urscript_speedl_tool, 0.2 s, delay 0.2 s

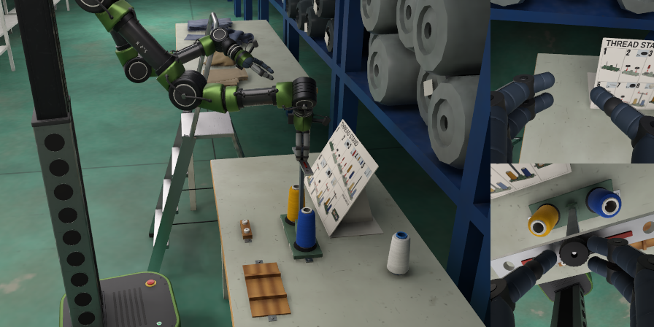R 167 746 1600, 0 100 0, -8 0 -100, 30, tips 0 -24 145, 12 23 146, -12 23 146. L 81 638 2100, 82 57 4, 6 0 -100, 36, tips 0 27 146, 12 -26 146, -12 -26 147. Base. Camera 1802, -1 44 90, 100 2 0

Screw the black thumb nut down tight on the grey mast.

speedl(in_tool([-0.001, 0.000, 0.001, 0.03, -0.01, -0.21]), a=5) # right
rq_move(195) # right
set_thumb([0.000, 0.000, 0.000]) # right
set_index([0.000, 0.000, 0.000]) # right
set_middle([0.000, 0.000, 0.000]) # right
speedl(in_tool([0.000, 0.000, 0.000, 0.00, 0.00, 0.00]), a=5) # left
rq_move(183) # left
set_thumb([0.000, 0.000, 0.000]) # left
set_index([0.000, 0.000, 0.000]) # left
set_middle([0.000, 0.000, 0.000]) # left
set_base([0.000, 0.000, 0.00])
